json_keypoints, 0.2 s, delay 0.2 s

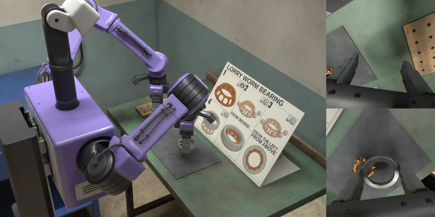R 469 4 924, -1 0 -100, -59 -81 1, 70. L 472 232 951, 0 -1 -100, 59 81 0, 87. Base. Camera -204 -1033 1911, 40 73 -56, 87 -49 -1
{"right": {"points": [470.2, 4.8, 1043.8, 495.2, 40.9, 923.4, 442.6, -32.0, 924.2]}, "left": {"points": [472.0, 233.4, 1071.2, 504.1, 275.6, 951.0, 440.8, 189.4, 951.4]}, "base": [0.0, 0.0, 0.000]}

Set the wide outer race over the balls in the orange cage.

{"right": {"points": [488.4, 46.5, 1023.7, 513.0, 81.2, 903.7, 463.4, 12.4, 903.6]}, "left": {"points": [463.1, 334.9, 1083.5, 494.7, 378.1, 963.5, 431.5, 291.8, 963.5]}, "base": [0.1, 0.0, 0.000]}
